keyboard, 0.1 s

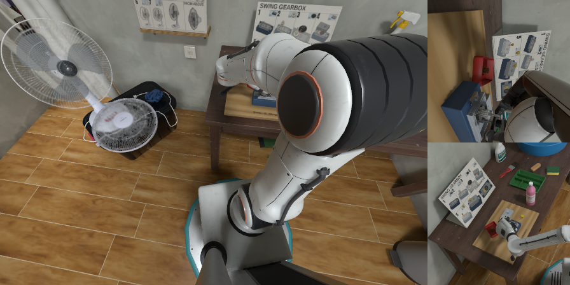R 264 483 576, 80 59 -8, 13 -4 99, 20, tips 21 38 176, 21 93 178, 9 64 89, -14 61 79, -31 59 72. Camera 1307, 0 86 51, 100 0 0

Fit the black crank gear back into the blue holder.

> f1 x15
